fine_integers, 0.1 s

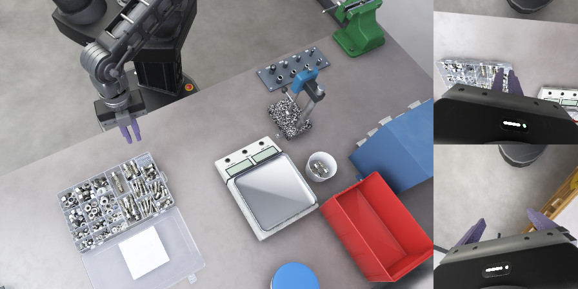R 560 -326 181, 0 0 -100, 0 100 0, 110. L 516 250 124, 13 12 -98, -59 81 2, 13. Camera 837 533 925, -41 -7 -91, -28 96 5
55984,-32561,18059,7,-31411,17,11000,51581,25027,12355,-9271,28344,1113,1308

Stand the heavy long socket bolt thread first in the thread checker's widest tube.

55963,-32572,18057,4,-31406,1,11000,55998,22854,10661,-10626,27449,1209,1308
